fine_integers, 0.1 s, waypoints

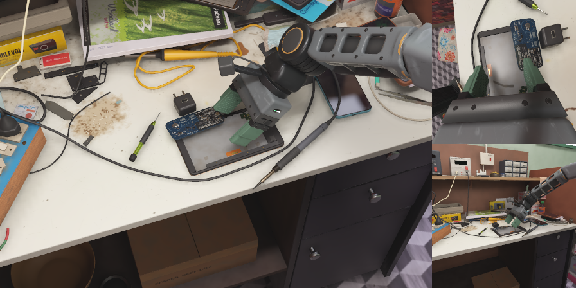R 149 617 44, -51 46 -73, 67 74 0, 67. Camera -476 336 978, 50 25 -83, 45 -89 0
14918,61728,4417,-8643,-22558,-3393,6671

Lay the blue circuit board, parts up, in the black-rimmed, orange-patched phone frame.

16640,63849,4830,-8658,-22519,-3504,6670
